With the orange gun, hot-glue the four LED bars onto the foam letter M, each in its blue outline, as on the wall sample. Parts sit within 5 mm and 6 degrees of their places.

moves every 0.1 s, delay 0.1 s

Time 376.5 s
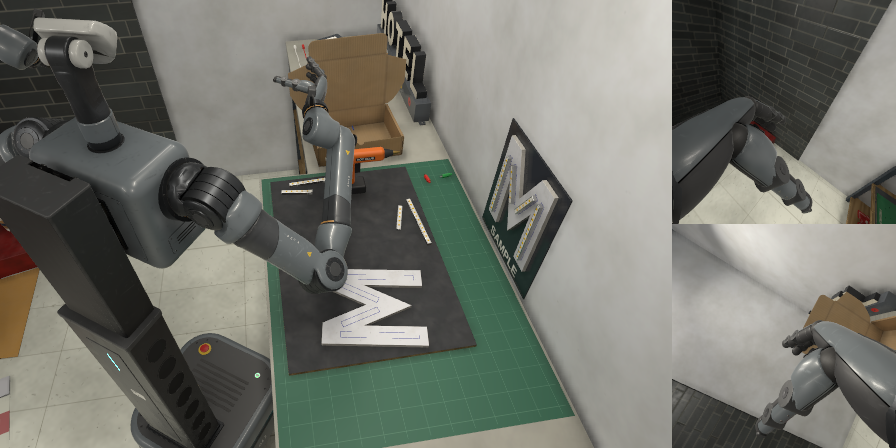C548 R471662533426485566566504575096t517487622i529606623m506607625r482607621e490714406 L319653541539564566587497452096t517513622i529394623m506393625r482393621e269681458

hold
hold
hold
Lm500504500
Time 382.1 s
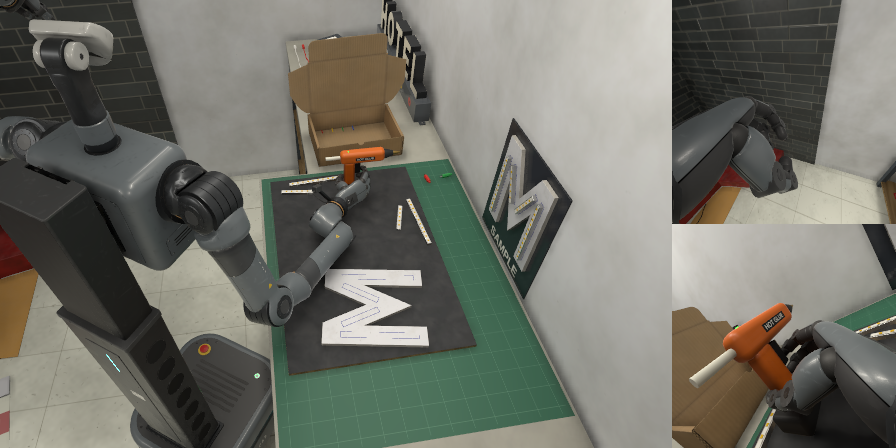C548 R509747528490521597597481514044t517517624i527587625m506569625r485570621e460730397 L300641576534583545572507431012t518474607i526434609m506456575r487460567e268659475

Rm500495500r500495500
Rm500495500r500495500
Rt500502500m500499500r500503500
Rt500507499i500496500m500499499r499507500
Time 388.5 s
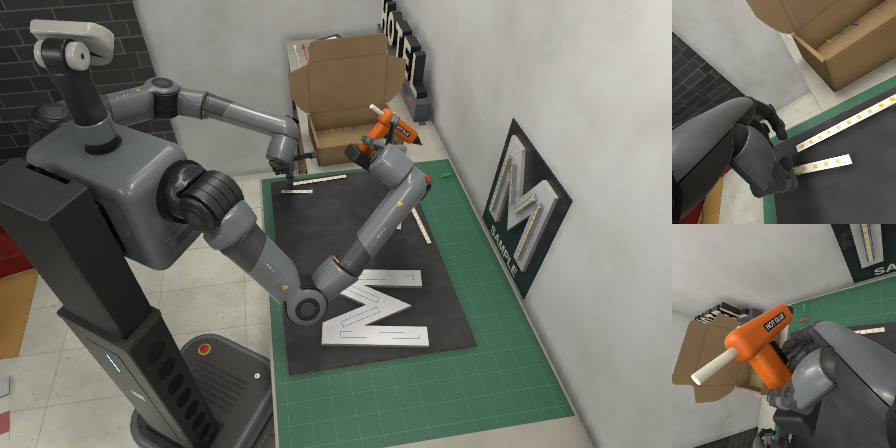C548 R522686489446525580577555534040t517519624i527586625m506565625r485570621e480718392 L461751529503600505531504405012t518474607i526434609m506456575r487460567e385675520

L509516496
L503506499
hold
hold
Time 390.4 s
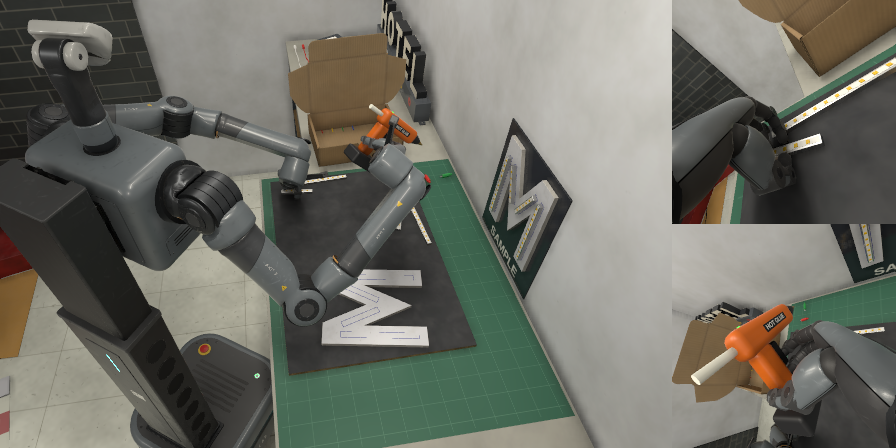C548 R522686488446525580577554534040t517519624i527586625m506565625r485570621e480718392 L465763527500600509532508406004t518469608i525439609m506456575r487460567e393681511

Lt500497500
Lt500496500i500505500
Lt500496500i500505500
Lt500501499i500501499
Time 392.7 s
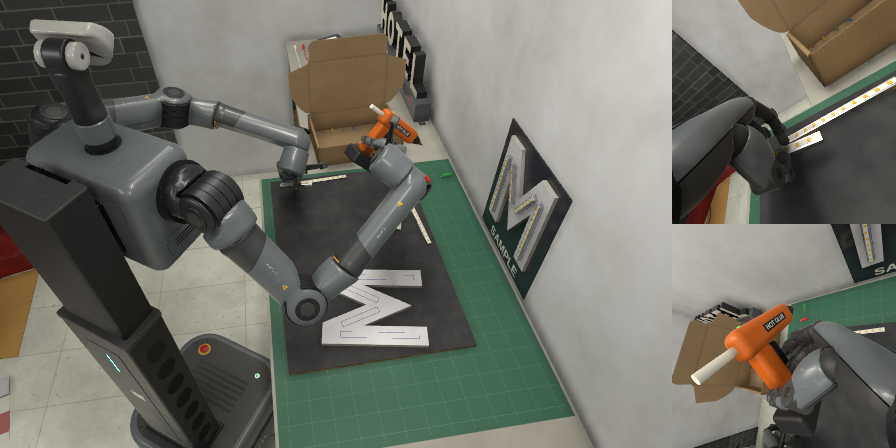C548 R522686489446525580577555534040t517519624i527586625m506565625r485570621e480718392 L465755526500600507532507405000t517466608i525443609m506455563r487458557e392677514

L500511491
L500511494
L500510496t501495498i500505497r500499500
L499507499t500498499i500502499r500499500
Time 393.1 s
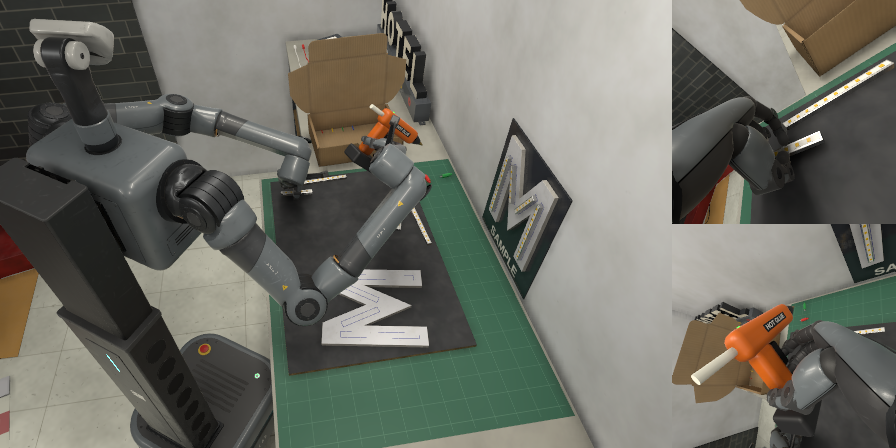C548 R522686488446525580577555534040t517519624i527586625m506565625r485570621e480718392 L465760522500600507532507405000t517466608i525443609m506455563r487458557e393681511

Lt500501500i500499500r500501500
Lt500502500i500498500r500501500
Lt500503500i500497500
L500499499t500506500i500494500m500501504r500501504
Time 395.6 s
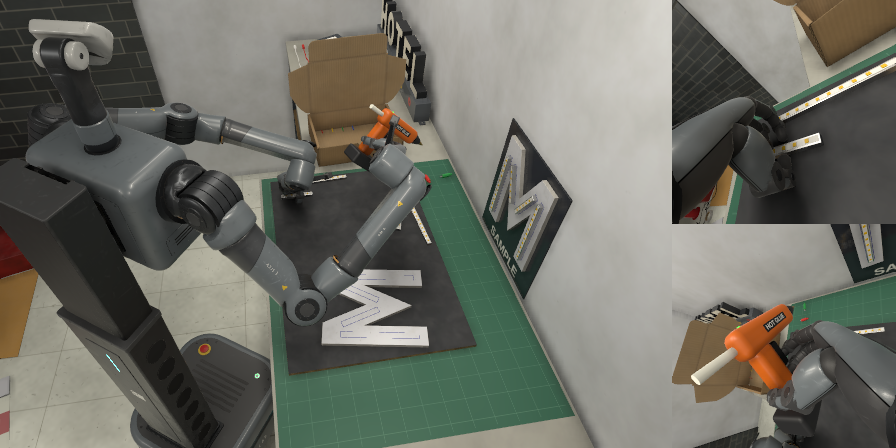C548 R522686488446525580577554534040t517519624i527586625m506565625r485570621e480718392 L465764522499600506544506411008t517471607i525436609m506456575r487460567e396683506

Lt500496501i499506500
hold
Li499506500
L499502501501500500500i499506499
Lt500501500i500501499
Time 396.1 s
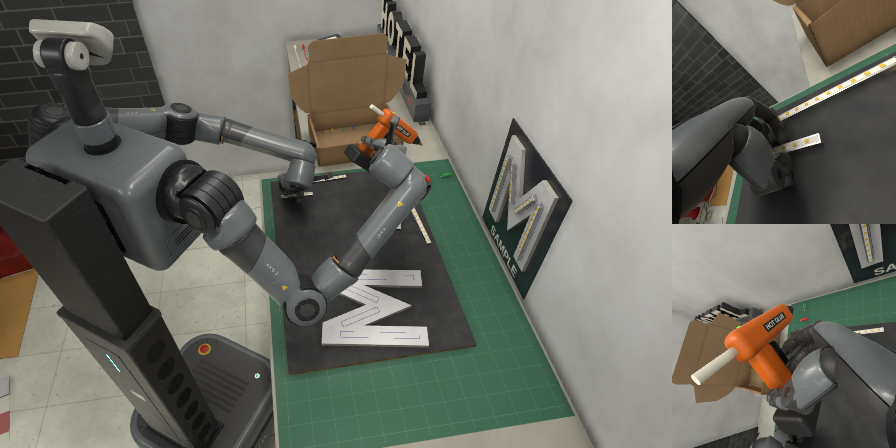C548 R522686488446525581577554534040t517519624i527586625m506565625r485570621e480718392 L466764522499600506544506411004t517469607i525441610m506456575r487460567e396683506

Lt501500499i500502498r500500499
Lt501497499i500504497m500500497r500500497
Lt501495499i499506497
Lt501495499m500500497r500500497
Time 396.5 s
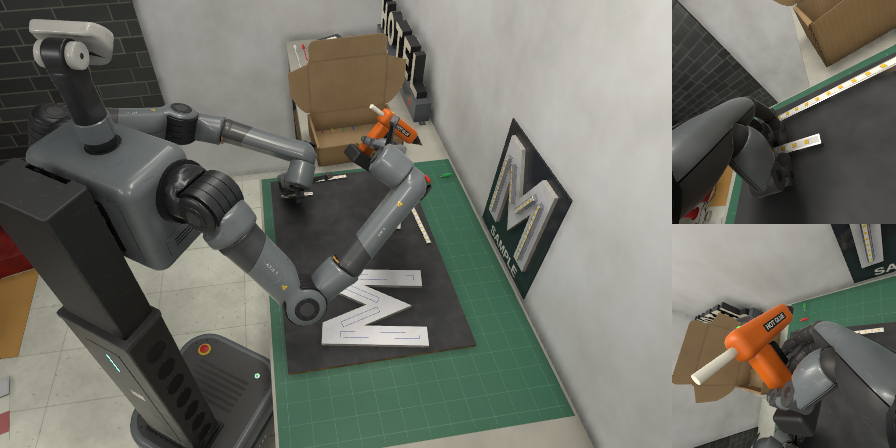C548 R522686488446525580577555534040t517519624i527586625m506565625r485570621e480718392 L465764522499600507544507411002t517469606i525444608m506456574r487460565e396683506

Lt501494498i499507497m500500497r500500497
Lm500500497r500500497
Rt500506499i500496500m500498500 Lt501494499m500500497r500500497
Lm500500497r500500497
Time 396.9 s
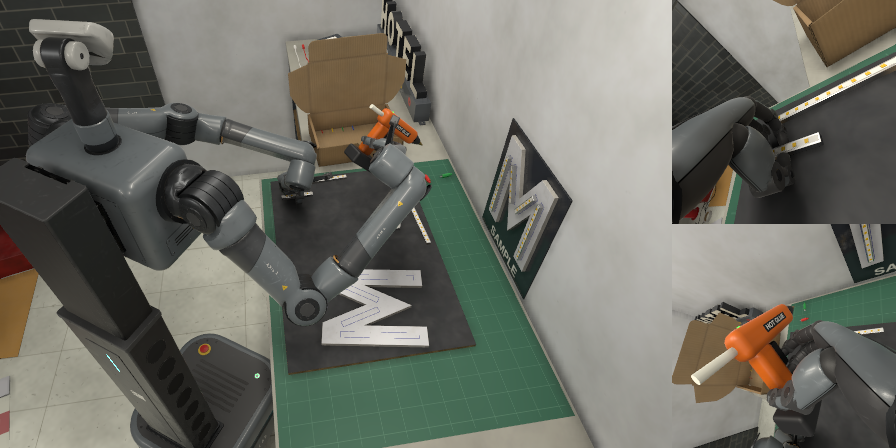C548 R522686488446525580577555534040t517519624i527586625m506565625r485570621e480718392 L465764522499600507544507411002t517469606i525444609m506456569r487460562e396683506

L499497501
L499490501m500500497r500499498
L500481501
L500475500
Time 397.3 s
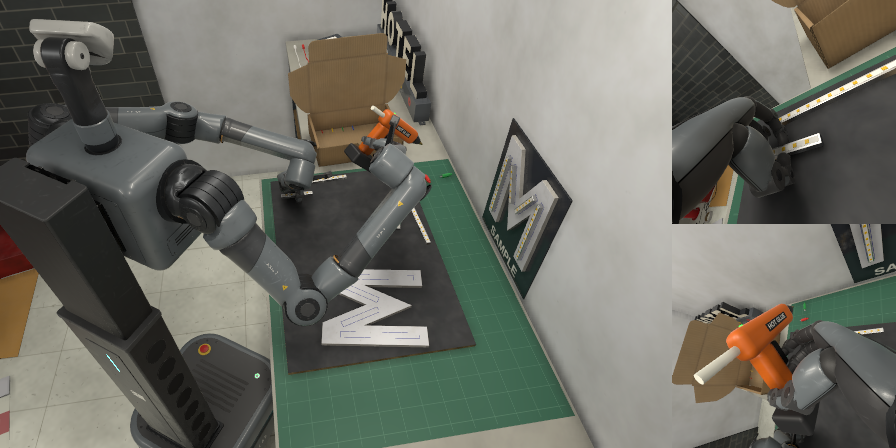C548 R522686489446525580577555534040t517520624i527586625m506566626r485570621e480718392 L465762522499600507544507411002t517468607i525444609m506456566r487460558e396682507

L499479500t501493497m500499498r500499499
L499489499
hold
hold
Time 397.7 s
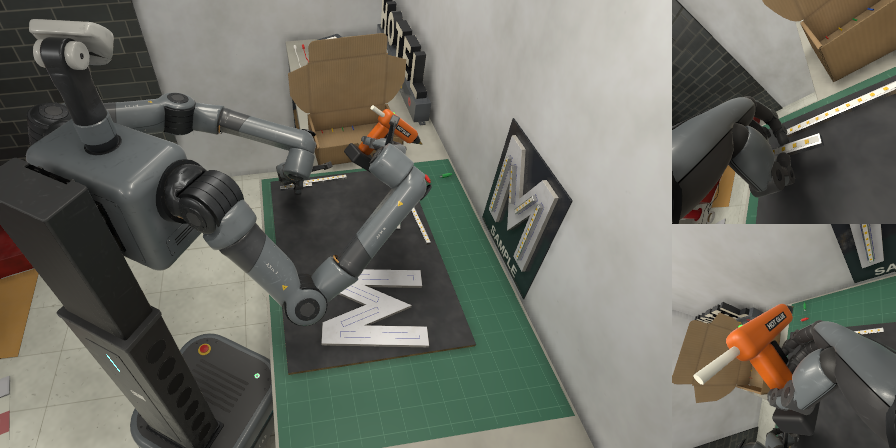C548 R522686488446525580577555534040t517520624i527586625m506566626r485570621e480718392 L465755522499600507544507411002t517468607i525444609m506455563r487458557e395678510

hold
hold
hold
B500500495
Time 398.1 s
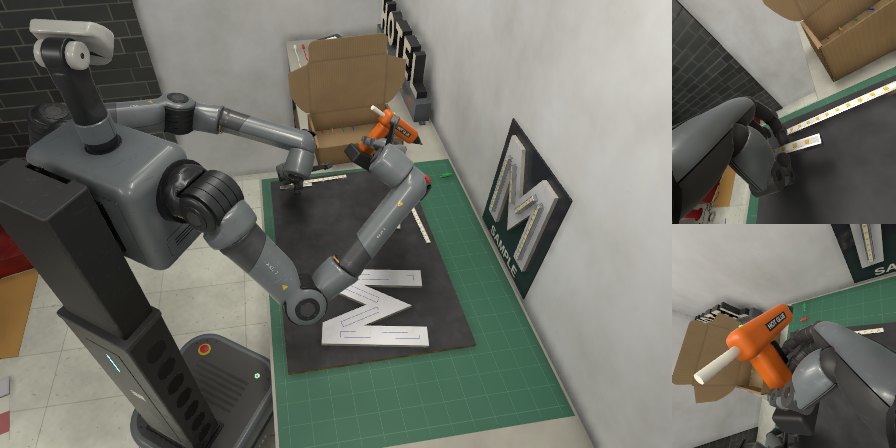C548 R522686488446525580577555534040t517520624i527586625m506566626r485570621e480718392 L465755522499600507544507411002t517468607i525444609m506455563r487458557e395678510

B500500487
B500500476
R500498498t502505499m500496499 B500500466
R500498497 B500500458
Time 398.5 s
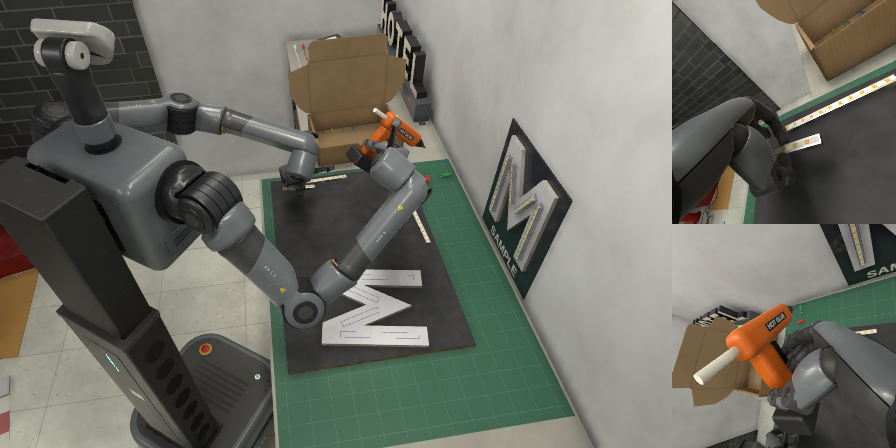C548 R524686486448526582577555532040t517520624i527586625m506566626r485570621e479718389 L468755521499600507542507410002t517468607i525444609m506455563r487458557e398678510

R500499497 L501499499 B500500451
B500500444
L500499499 B500500437
B500500432
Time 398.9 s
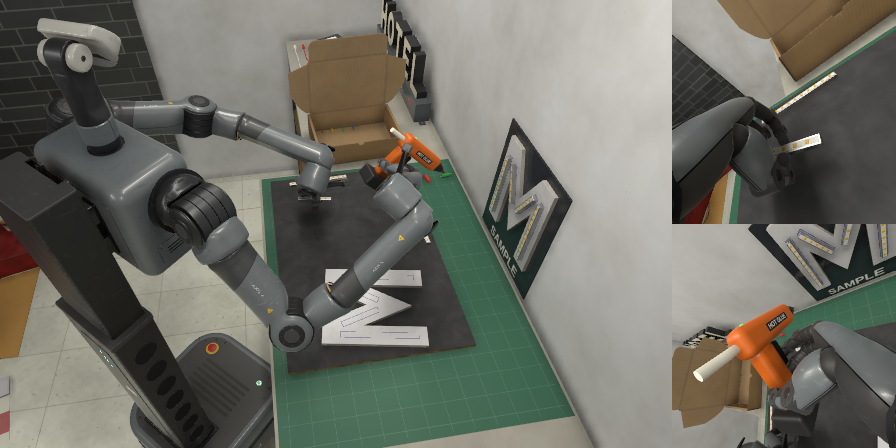C548 R532686462461525589581555520040t518520623i527586625m506565626r485570621e474718374 L483755506500600507528507404002t517468607i525444609m506455563r487458557e411678506

B500500427
R499498498 B500500423
B500500419
L499500499500501500500 B500500418
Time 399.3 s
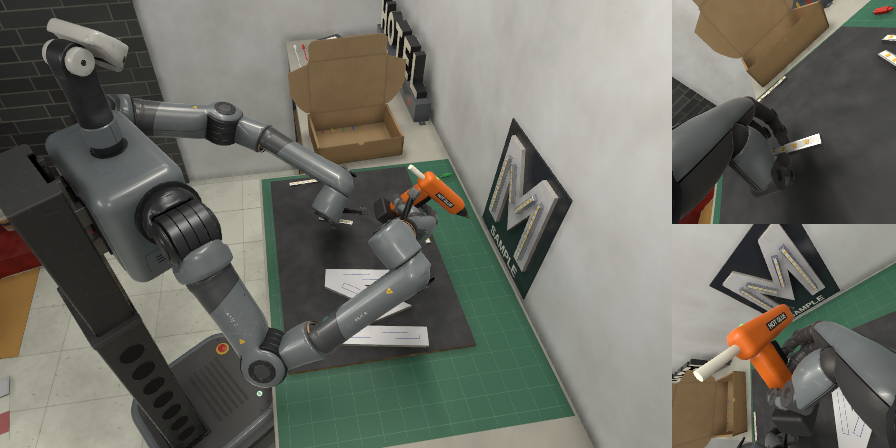C548 R538686433479525594584555504040t518520623i527586625m506565626r485570621e462718355 L497755485501600507509507401002t517468607i525444609m506455563r487458557e429678498

B500500418
B500500419
B500500420
B500500423
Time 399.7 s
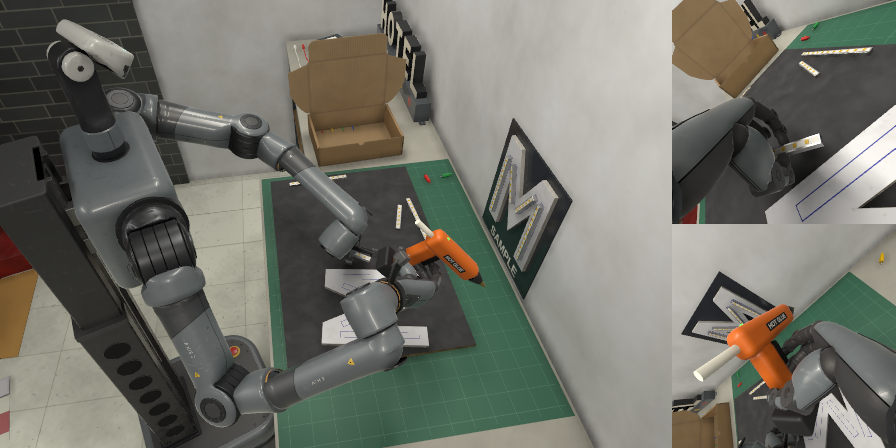C548 R535686389505525597582555481040t518520623i527586625m506565626r485570621e444718338 L510755451503600506481507402002t517468607i525444609m506455563r487458557e447678483

B500500428
B500500433
B500500439
B500500446
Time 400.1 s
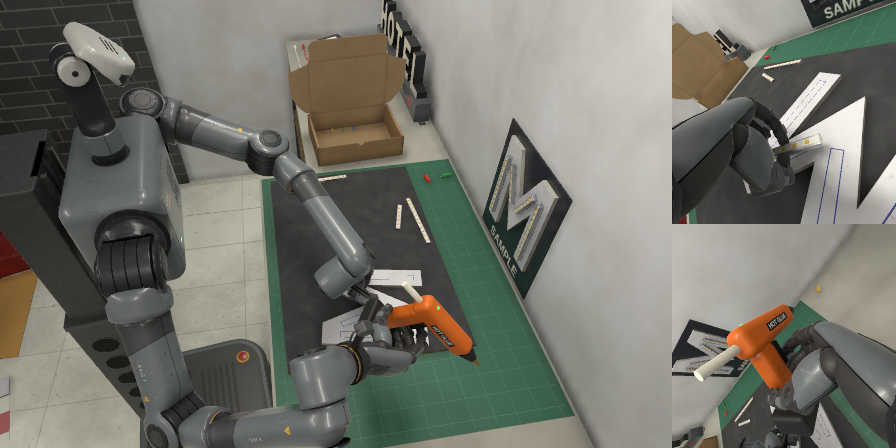C548 R525686356526525593576555464040t518520623i527586625m506565626r485570621e424718326 L514755421504600506460507409002t517468607i525444609m506455563r487458557e459678467

R500499502 L500499502 B500500453
Rt500505499 B500500462
B500500471
R500498502 B500500480
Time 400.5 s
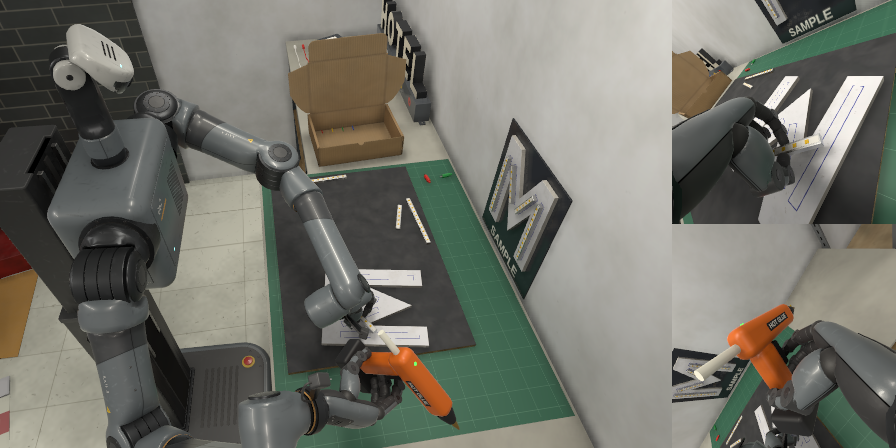C548 R514686336540525588569555453040t518520623i527586625m506565626r485570621e410718321 L513755402505600505447507415002t517468607i525444609m506455563r487458557e465678456

L500500502 B500500489
R500498502 L500500502500499500500
hold
hold
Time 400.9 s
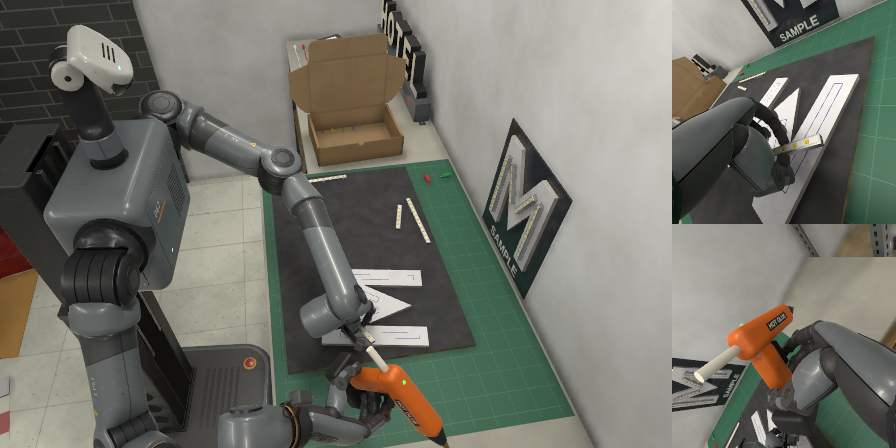C548 R511686331543525586567555450040t517519623i527586625m506565626r485570621e406718319 L512755397505600505444507417002t517468607i525444609m506455563r487458557e467678452

hold
R499499500
hold
hold
L502496507500502500500
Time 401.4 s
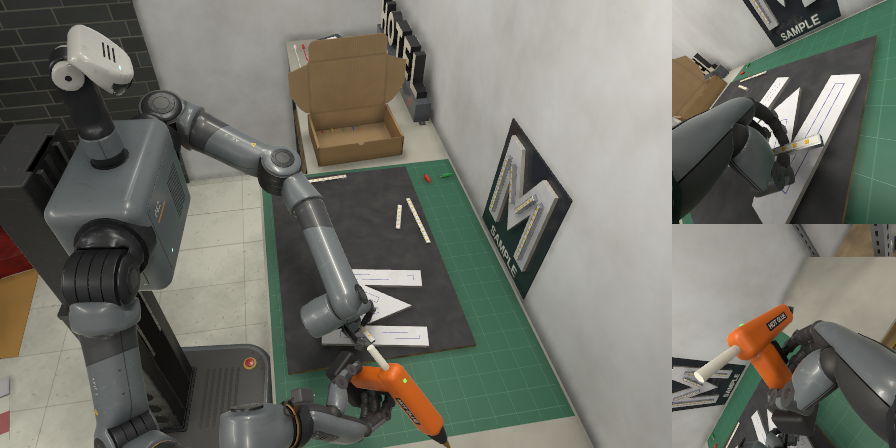C548 R511686331543525587568555450040t517519623i527586625m506565626r485570621e406718319 L512755397505600505444507417002t517468607i525444609m506455563r487458557e467678452

R499499502 L505493514500505500500
R500500511500498500500 L508493522500510500500
R500502522500495501500 L510494527500515500500
R498506534500490502500 L511495530499517500500
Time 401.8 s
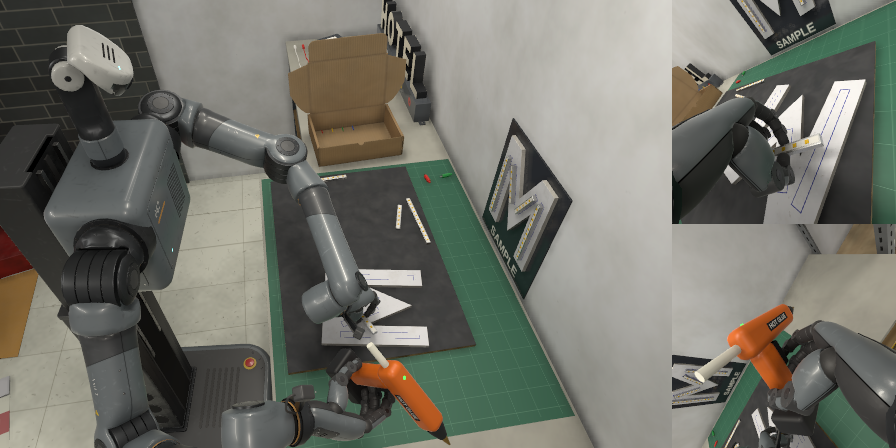C548 R511687334541525588568555452040t517519623i527586625m506565626r485570621e406718320 L515752404506600505436507424002t517468607i525444609m506455563r487458557e469676460

R495511542500487503500e505504506 L511496532499517501500
R493514545501486504500e505506508 L511497531500517501500
R492516545501485504500e505505508 L511496531500518500500
R492517545501485504500e505504507 L511496531500518500500
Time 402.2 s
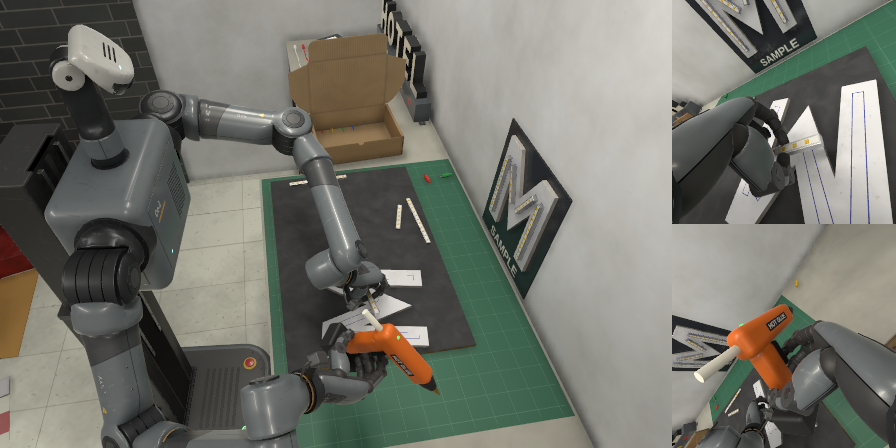C548 R508692352522526594573559466040t517519623i527586625m506565626r485570621e408720322 L521751417506600502418507444002t517468607i525444609m506455563r487458557e472670478

R491518544500485505500e506504507 L511497530500517500500
R490519545500485506500e507504508 L511497530499517500500
R490520543501486507500e507504508 L511497529499518500500
R489522543502486508500e507505509 L511498529500518500500
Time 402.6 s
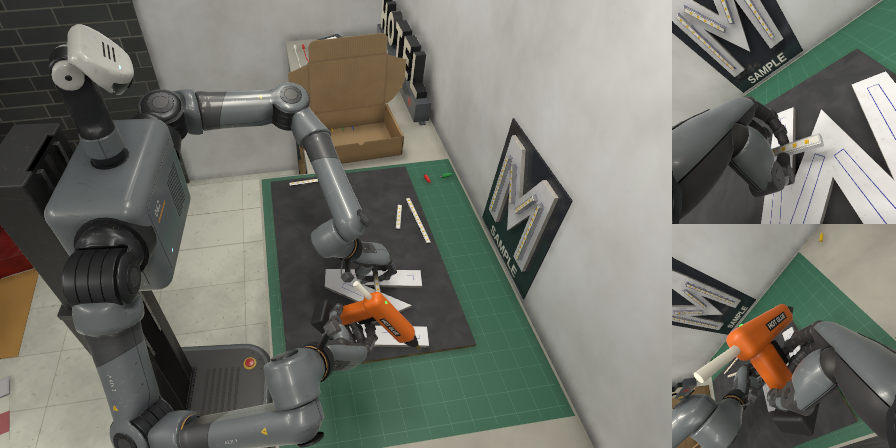C548 R504700369502526596574565481040t517520623i527586625m506565626r485570621e411722325 L525749429507600501407507464002t517468607i525444609m506455563r487458557e470664495

R488522543502487508500e508505510 L511498528500517500500
R488522542502487508500e508505511 L510498526499517500500
R488525541503487509500e508506513 L509498525499518500500
R487526540503488510500e507506514 L509498523499518500500
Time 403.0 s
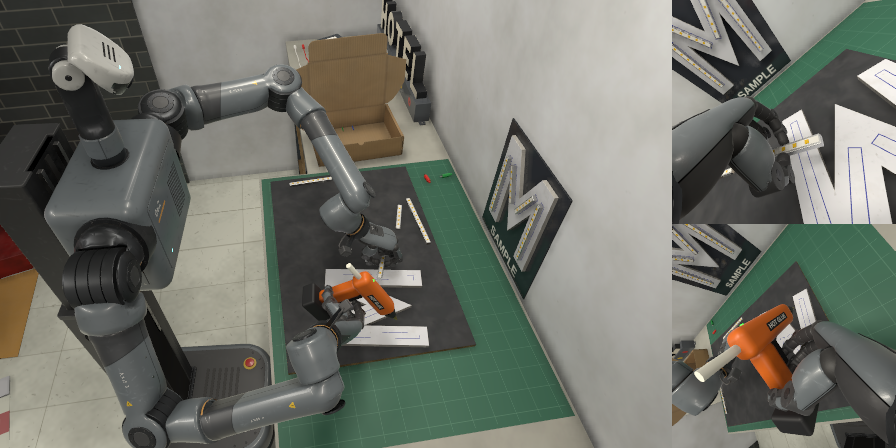C548 R498711390476521595566575500040t517520623i527586625m506565626r485570621e414724330 L531749442507600498400507494002t517468607i525444609m506455563r487458557e465660509

R488527535503489510500e505506514 L508498520499516500500
R491526525503492507500m500496498 L505498514499513500500
R495522513502496504500 L502499507500510500500
R498512504 L501499502
